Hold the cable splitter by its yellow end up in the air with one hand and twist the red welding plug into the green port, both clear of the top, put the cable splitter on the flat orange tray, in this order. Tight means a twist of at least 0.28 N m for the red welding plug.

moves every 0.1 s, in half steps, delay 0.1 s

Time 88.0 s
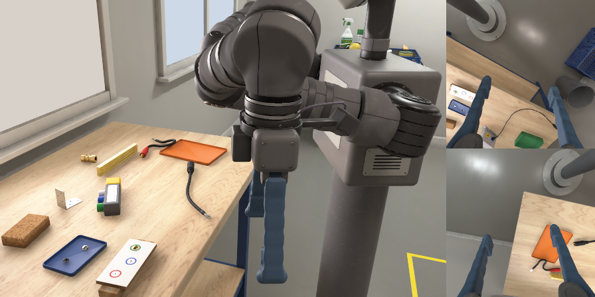C522 R525590644500600500505500400124e493544570 L514576358500600500505500400124e499539435

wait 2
R502498502
R505498507503498496500
R507496514505496495500
R512494521510494492500e496524507
R515490527512492490500e498532510
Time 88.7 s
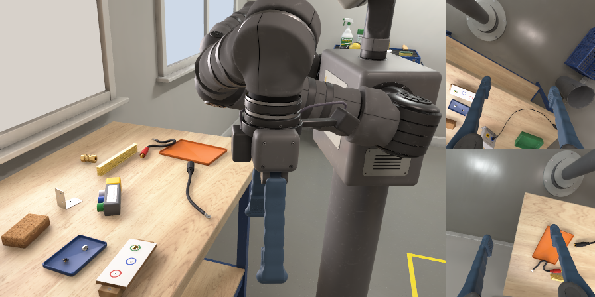C522 R525590645501600501506501400124e493545570 L515576358500600500505500400124e499539435

R518486532515490487500e497540514
R521482537515488485500e499544514
R522478541518486481500e499550516
R524474546519484477500e500556518
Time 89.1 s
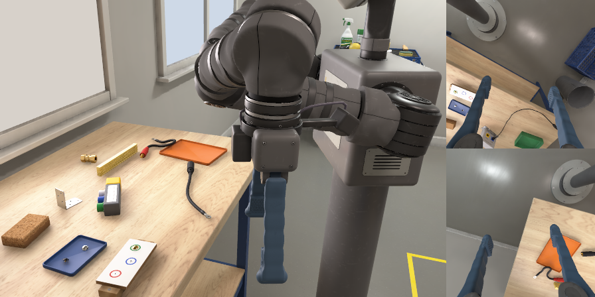C522 R528587650508599509512508401124e492551572 L515576358500600500505500400124e499539435

R525468550522482474500e502562519
R524462552523478468500e506568522
R522456553525476464500e508574522
R516450552524472460500e511580525
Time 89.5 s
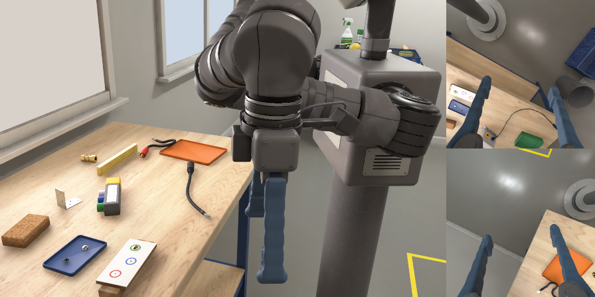C522 R532582659521595523524518405124e493561576 L515576358500600500505500400124e499539435

R512444551525470456500e517586528
R504438550524468450500e522590531
R495434548525466446500e528592532
R483432544524464440500e534596533
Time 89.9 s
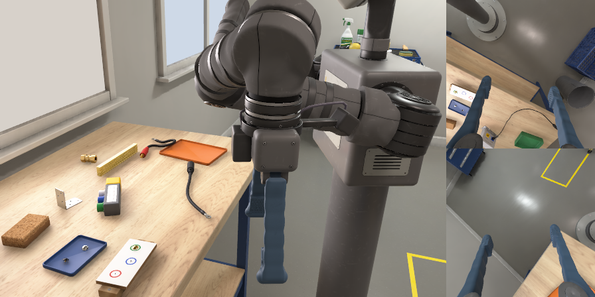C522 R535573668538583541545522414124e495574580 L515576358500600500505500400124e499539435

R470432539522462433500e542598535
R455432532521462427500e548598536
R438438524518460422500e556598538
R423446517517462416500e564598537
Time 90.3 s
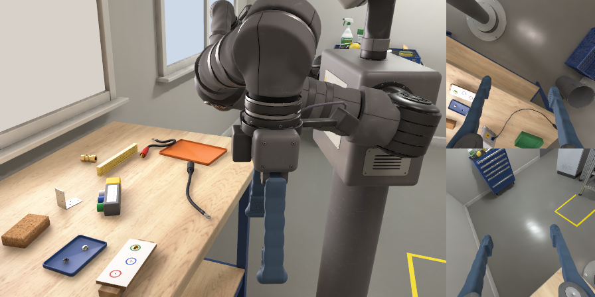C522 R530561675554558561569510429124e502590586 L515576358500600500505500400124e499539435

R408460510514462409500e574596539
R392476501511462402500e582594541
R379498492510464398500e589590542
R367520482509466392500e598584542
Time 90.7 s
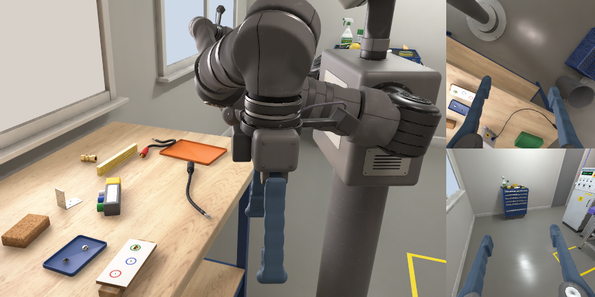C522 R515553676559521578580476446124e513607592 L515576358500600500505500400124e499539435

R350536466512470390500e590566540
R336528441518474402500e564538535
R333514420524480419500e531508527
R338506402530482433500e510490522
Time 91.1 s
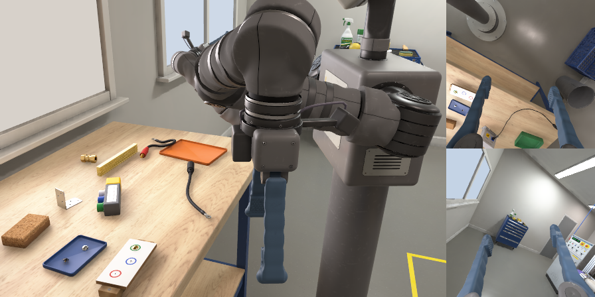C522 R490557671544481588559433455124e527618599 L515576358500600500505500400124e499539435

R347512396533486437500e502484521
R360524393537488438500e502484521
R374520387546494432500e507482528
R385478363573516409500e517474546
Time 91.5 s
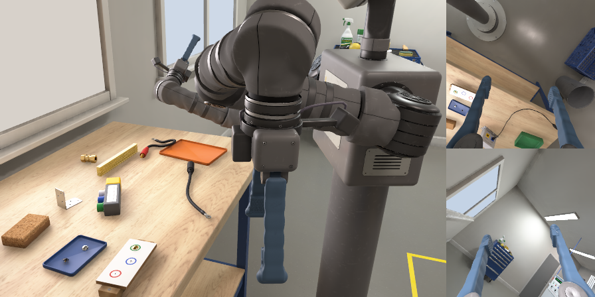C522 R464559653523451584534423445124e528617602 L515576358500600500505500400124e499539435

R394434324608548389500e529462567
R400430286638580383500e539450581
R406476267655600398500e546444587
R417534271664610423500e547438583
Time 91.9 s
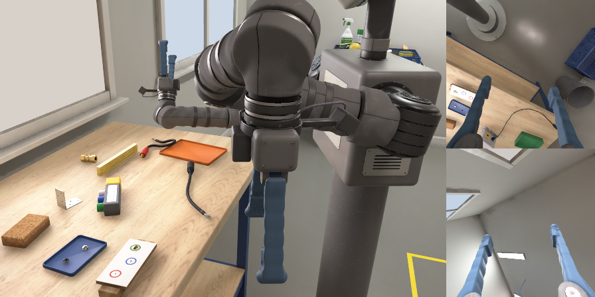C522 R445553626493410542480460411124e532612611 L514576358500600500505500400124e499539435

R433584295667612452500e544436576
R451618329669608481500e541434569
R465650369671598502500e540432563
R477678412672588518500e541430559
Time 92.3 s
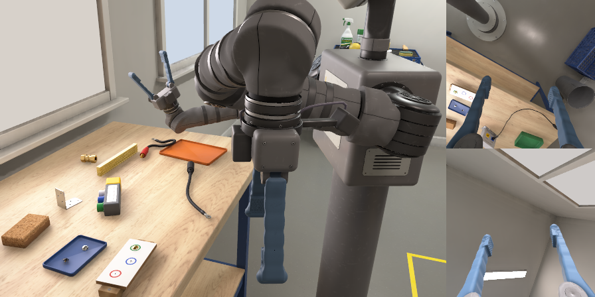C522 R433563590461414467428551453124e539602624 L515576358500600500505500400124e499539435

R487698451675574533500e540430553
R498680477662548545500e525436540
R505624483631516547500e500446520
R509564475595488537500
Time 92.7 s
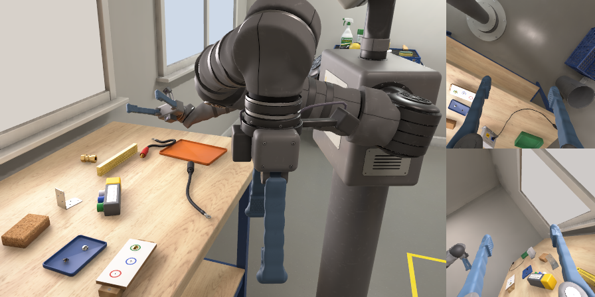C522 R430595578444464426418539543124e546592633 L515576358500600500505500400124e499539435

R508530469568472526500
R507522475558468516500
R505524485555470511500
R503528496555474509500
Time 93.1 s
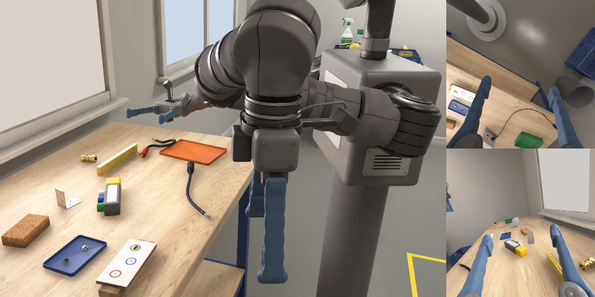C522 R432604573456494410410499544124e540586632 L515576358500600500505500400124e499539435

R502530509554476507500
R500530520553478502500
R498528530551482500500
R495524538549486498500
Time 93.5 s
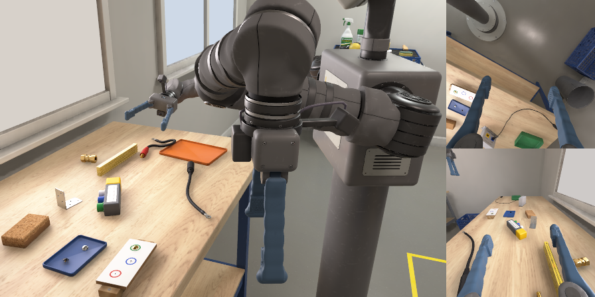C522 R432609574470522407405483527124e534580630 L515576358500600500505500400124e499539435

R495520546547490497500
R494516552544492496500
R493512554542494496500
R493508556540496494500
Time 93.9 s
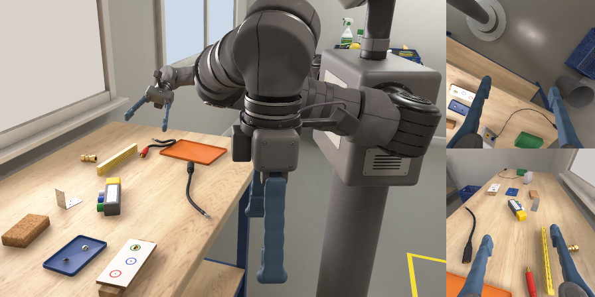C522 R431613581476547415404478515124e529573629 L515576358500600500505500400124e499539435

R493504556538498493500
R495502556534498495500e484474491
R495498554530500494500e485480491
R496496550527502495500
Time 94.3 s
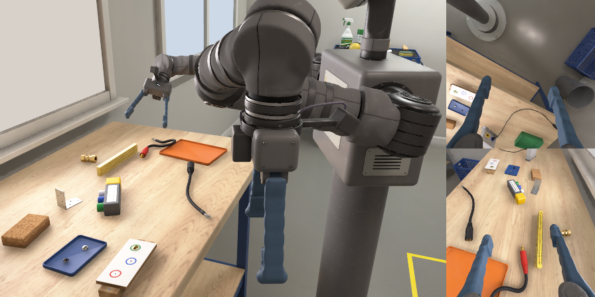C522 R430614591479565427403478508124e526567627 L515576358500600500505500400124e499539435

R495494546524502495500
R498494540521502496500
R497494534517502495500
R498494528515502497500
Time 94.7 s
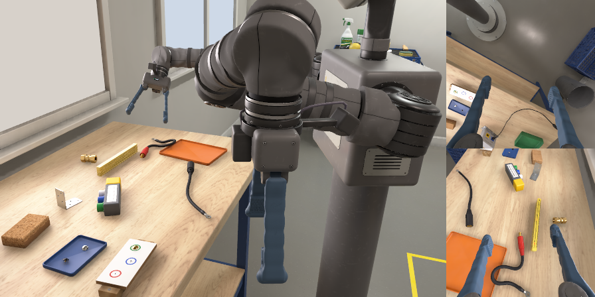C522 R429613599481575437402480506124e524564626 L515576358500600500505500400124e499539435

R500496522511502498500
R499498514
R500498508
R500500502502500498500
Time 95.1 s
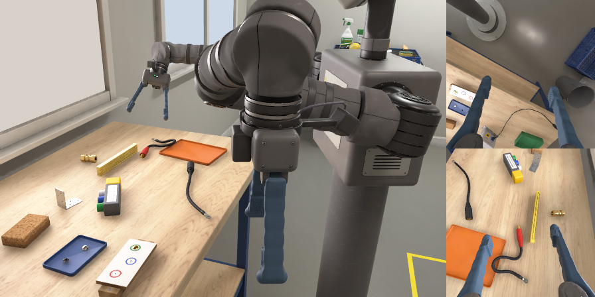C522 R429613604481580443402481505124e523562625 L515576358500600500505500400124e499539435

R500500500
hold
hold
hold
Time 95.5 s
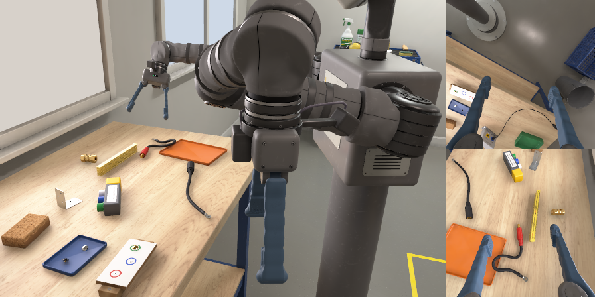C522 R429613604482581444402481505124e523561625 L515576358500600500505500400124e499539435

L502500498500500498500
L507500495497500495500
L516500491496502491500
L525500485493502484500
L535498478490502478500
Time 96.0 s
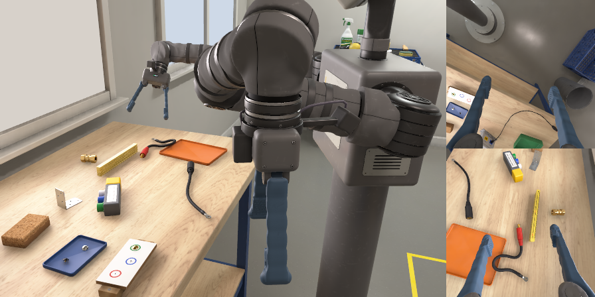C522 R429613604482581444402481505124e523561625 L516576357503600498505498400124e499540435

L542496474487504471500e492548488
L549490471485504464500e491558486
L555484468482506458500e491568484
L562476465482506449500e493574482
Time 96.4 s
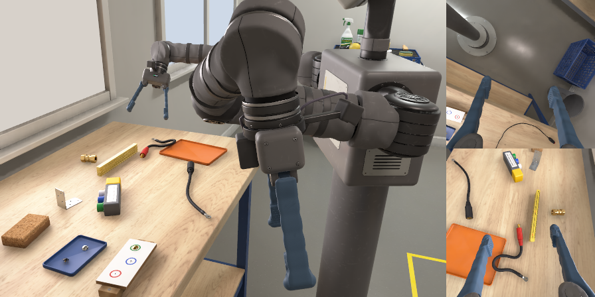C522 R429613604482581444402481505124e523561625 L524575353521597491501490400124e498547433

L564466464479506443500e496582481
L564454466478506436500e500590480
L561440469477506432500e504598478
L552426476476506426500e509606475
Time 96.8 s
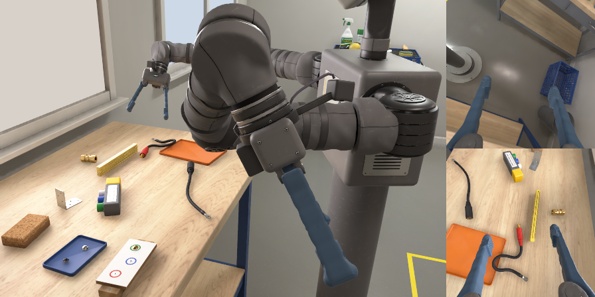C522 R429613604482581444402481505124e523561625 L535569347551583479493479402124e497560430

L540412484475506420500e517614475
L522400492472506415500e524620472
L506392499468502414500e534624462
L491388502460496416500e546628442
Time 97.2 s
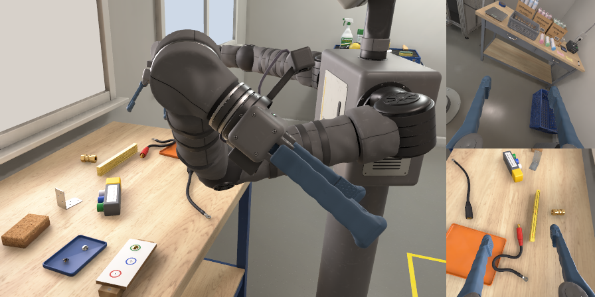C522 R429613604482581444402481505124e523561625 L541553344581548466477472407124e499578425

L479392502445492426500e562624413
L471404500433492438500e578616387
L463416503423496448500e591602371
L452430507420502451500e604584366
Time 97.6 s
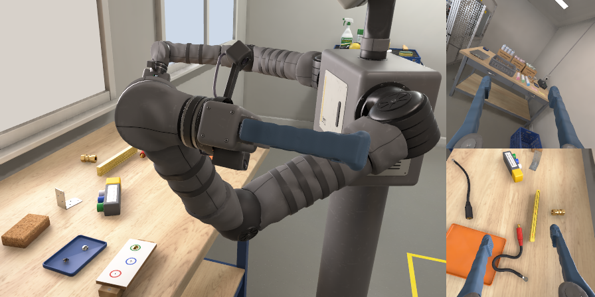C522 R429613604482581444402481505124e523561625 L538536345593498463466456417124e508599413

L436442516421508447500e615570364
L404454540417512436500e624556372
L350466598413508417500e612542398
L285488689405498402500e574532445
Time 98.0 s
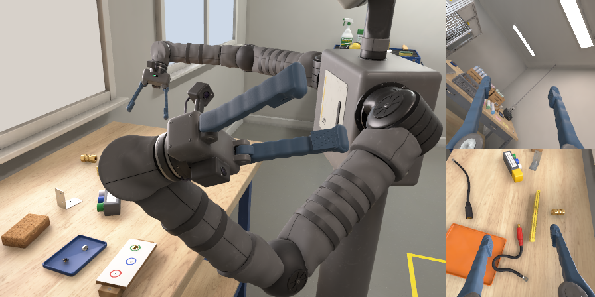C522 R429613604482581444402481505124e523561625 L525525349583452471444437446124e527612391

L240522770402486397500e529526496
L225566822401480403500e496524532
L236616843399480413500e480520549
L260658852395484422500e471512553
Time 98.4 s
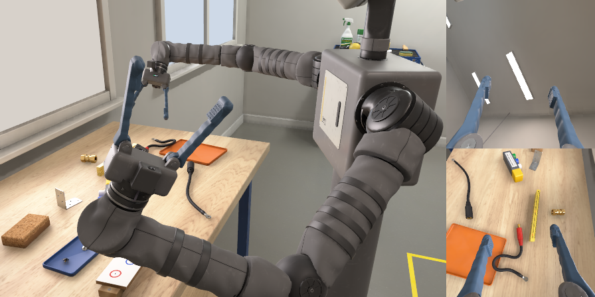C522 R429613604482581444402481505124e523561625 L482530393540410515414457471124e535617387

L299686853391494431500e462500556
L348688851387510443500e446482556
L400672839385526453500e429456557
L442648813385534461500e418432555
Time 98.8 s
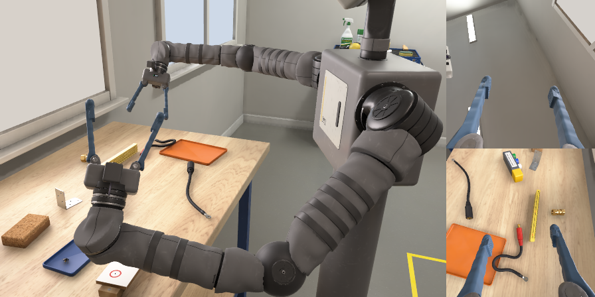C522 R429613604482581444402481505124e523561625 L449560452507427568402481491124e528618398

L472636774386534467500e416416555
L483634727387528473500e420406551
L484636680390518480500e427402549
L479634635393506485500e436400546
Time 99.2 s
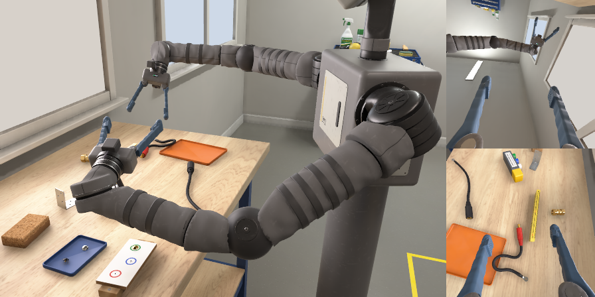C522 R429613604482581444402481505124e523561625 L442587502516487598402506517124e511602411

L469628592398498492500e446404544
L458616555405490497500
L451600523412484503500
L443582499419480508500
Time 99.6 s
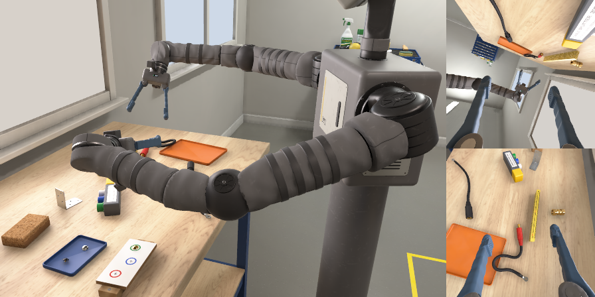C522 R429613604482581444402481505124e523561625 L437606514515535593402518509124e504590417

L439564480428478512500
L437548469438478514500
L438534461446480514500
L443520460455482513500
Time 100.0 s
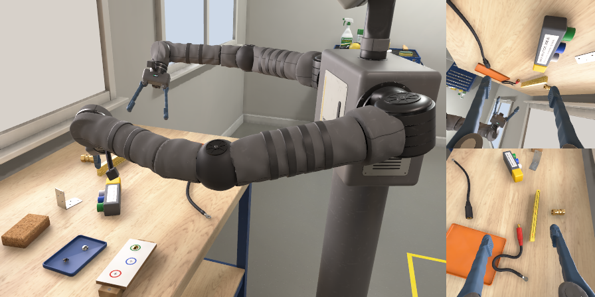C522 R429613604482581444402481505124e523561625 L427618510502570572401512490124e499577422

L450510464463484513500
L461504470471486511500
L472502476480490508500
L482500486489494506500
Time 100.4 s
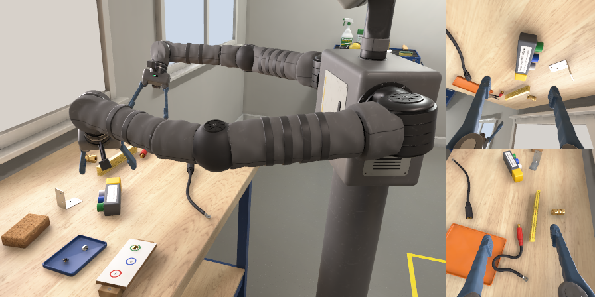C522 R429613604482581444402481505124e523561625 L419620504491583555402503480124e498569427

L491502492493496503500
hold
hold
L500502500500500500464
